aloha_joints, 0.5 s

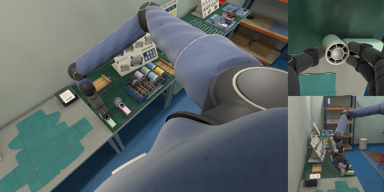R joints 79 29 -112 101 -68 -8 -24, 628 -109 870, -13 -1 -99, -99 -10 14, 42, tips 0 -33 176, 15 32 178, -15 31 177. Torso joints 917. Base. Camera 113 -51 1720, 42 -36 -83, -64 -77 0
[1.373, 0.499, -1.950, 1.766, -1.193, -0.141, -0.414, 0.27, 0.000, -0.033, 0.176, 0.015, 0.032, 0.178, -0.015, 0.031, 0.177, 0.917, 0.000, 0.000, 0.000]

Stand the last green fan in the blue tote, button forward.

[1.427, 0.556, -1.946, 1.861, -1.203, -0.159, -0.374, 0.17, 0.000, -0.010, 0.169, 0.015, 0.013, 0.173, -0.015, 0.014, 0.173, 0.917, 0.000, 0.000, 0.000]
